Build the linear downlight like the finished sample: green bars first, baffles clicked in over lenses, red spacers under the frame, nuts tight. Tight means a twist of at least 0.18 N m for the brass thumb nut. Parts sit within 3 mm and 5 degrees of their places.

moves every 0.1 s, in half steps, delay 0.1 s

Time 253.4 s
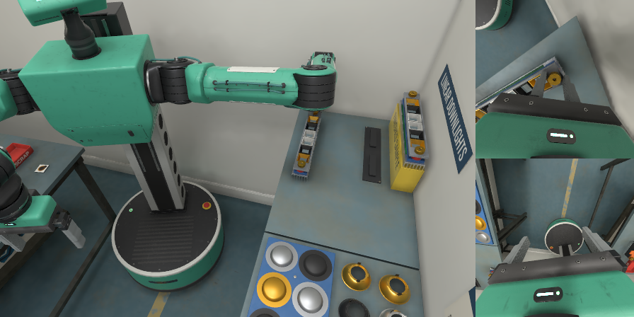C547 R399633320500600501400500497110e311589352 L566694494500600500581500559034e539609410

L498498501500378500500
L498498501500382500500
L499498502498396499500
L499498502498416499488
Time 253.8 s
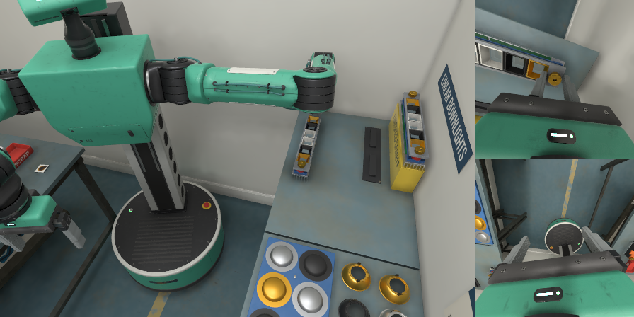C547 R399633320500600501400500497110e311589352 L566694494500600500509500600034e539610410

L499498504500450500500
hold
hold
L498498501500508500500
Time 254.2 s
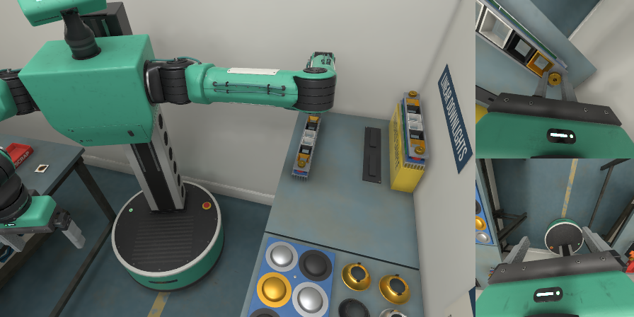C547 R398633320500600501400500497110e311589352 L566694494500600500478500598026e539610410

L498498501500534500500
L498498501500566500500
L498498501500594500500
L498498501501610498500
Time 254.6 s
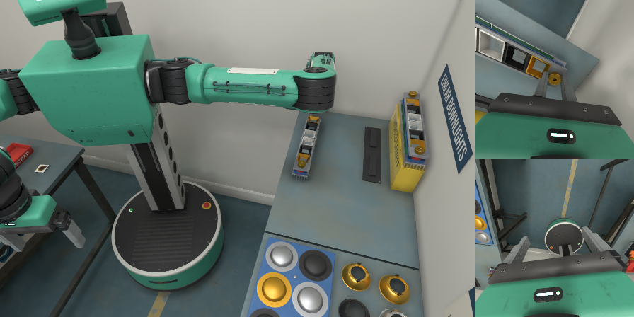C547 R399633320500600501400500497110e311589352 L566694494500600500511500599026e539610410

L498498501501618498500e498488499
L498498501501620498500
L498498501500622500500
L498498501501622498500
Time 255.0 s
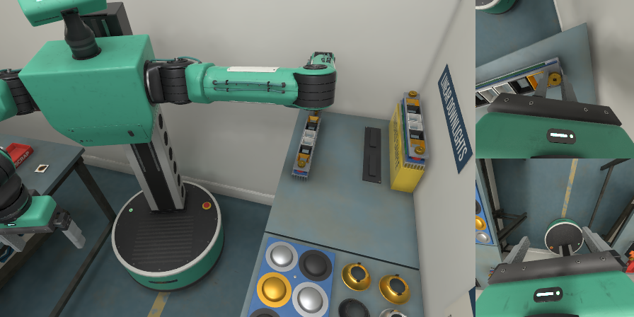C547 R399633320500600501400500497110e311590352 L566694494500600500581500558026e539608411

L498498501501620498500
L498498501501620498500
L498498501501622498500
L498498501501622498500
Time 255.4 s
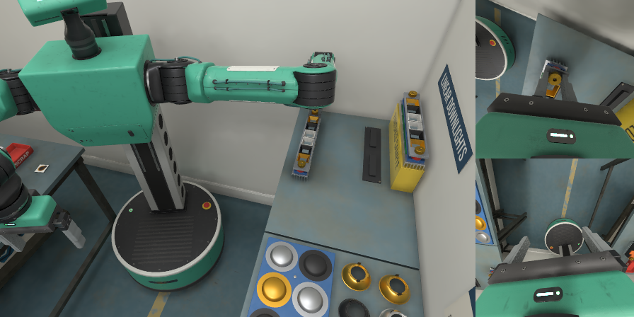C547 R399633320500600501400500497110e311590352 L566694494500600500597500476026e539608411

L498498501501622498500
L498498501501620498500
L498498501500620500500
L498498501500622500500e500488506
